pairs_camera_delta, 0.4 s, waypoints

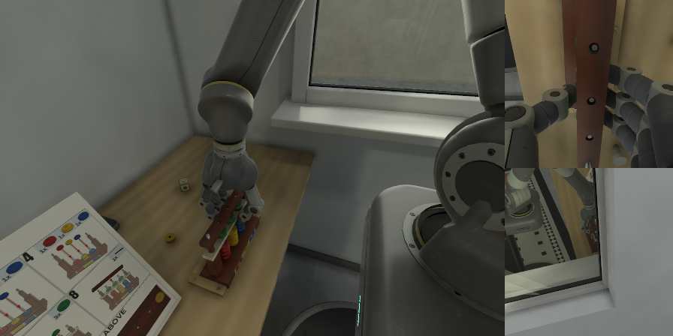R -46 106 539, -2 79 61, -92 -24 29, 21, tips 0 -24 176, 30 20 178, 0 20 178, -30 21 178. Base. Camera 511, -5 -81 -59

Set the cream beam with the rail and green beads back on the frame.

position x=+0 y=-10 z=-8 grip=+19 thumb thumb_x=+0 thumb_y=-10 thumb_z=+0 index index_x=+0 index_y=+12 index_z=+0 middle middle_x=+0 middle_y=+12 middle_z=+0 ring ring_x=+0 ring_y=+12 ring_z=+0 | base forward=+0 left=+0 turn_left=+0.0
